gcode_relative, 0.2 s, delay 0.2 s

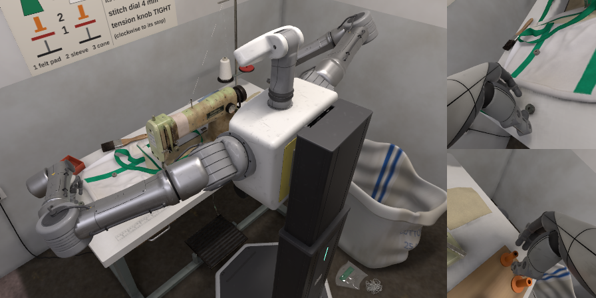R 377 -568 841, 1 0 -100, 27 -96 0, 32, tips 15 26 134, 26 74 135, 7 75 135, -11 43 71. L 644 438 798, 0 0 -100, -69 73 0, 17, tips 16 -27 122, 18 -74 123, 7 -47 80, -11 -43 71. Base. Camera -370 647 1776, 53 -53 -66, -73 -68 -4

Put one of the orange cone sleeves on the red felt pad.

T1 G91 G1 X0.6 Y-1.2 Z-0.8 A0.0 B0.0 C0.0 S31.5
T2 G91 G1 X0.0 Y0.0 Z0.0 A0.0 B0.0 C0.0 S17.1
